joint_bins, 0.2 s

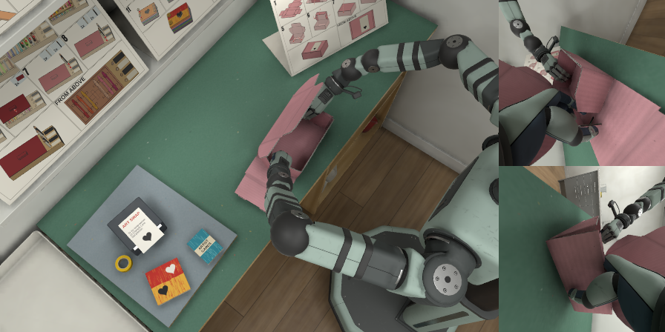R joints 75 40 77 69 15 -30 -156, 601 -132 830, 50 26 -82, -17 97 20, 14, tips 12 26 104, 18 53 105, 4 54 104, -11 52 102. L joints 106 24 29 95 -9 5 -112, 562 92 849, 47 4 -88, -12 99 -2, 16, tips 13 -19 104, 13 -58 105, 5 -37 60, -8 -34 54. Torso joints 749. Base. Camera 238 537 2119, 28 -29 -92, -78 -62 -4

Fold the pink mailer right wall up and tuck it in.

118 126 133 116 118 112 131 0 128 128 128 128 128 128 128 128 128 128 128 128 145 140 128 150 135 139 144 45 128 128 128 128 128 128 128 128 129 128 128 129 128 128 128 128
